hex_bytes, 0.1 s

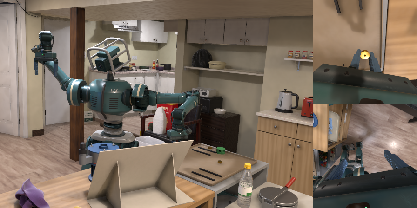R -627 185 1812, 0 100 0, -98 0 20, 110. L 138 561 1655, -1 100 0, -90 -1 -44, 25. Base. Camera 652, 1 18 98, 100 -5 0

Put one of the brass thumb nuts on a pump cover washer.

80080080080080080000081B9117978037F670BD92800800800
